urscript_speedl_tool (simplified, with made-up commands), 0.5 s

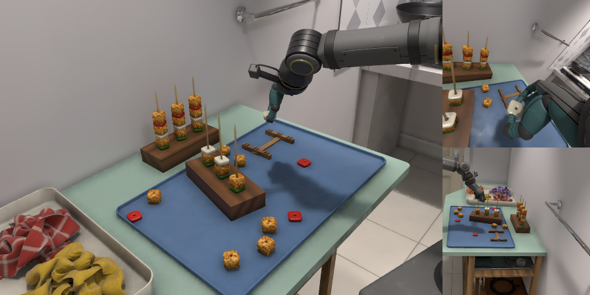R 87 404 799, -30 95 1, 16 4 99, 14, tips 14 20 91, 14 56 92, 5 38 53. Base. Camera 578, -2 51 86, 100 5 0

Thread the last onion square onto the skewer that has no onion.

speedl(in_tool([0.118, -0.122, -0.039, 0.24, 0.03, -0.96]), a=5)
rq_move(255)
set_thumb([0.001, 0.012, -0.005])
set_index([0.003, -0.011, -0.006])
set_middle([0.000, 0.000, 0.000])
set_base([0.000, 0.000, 0.000])
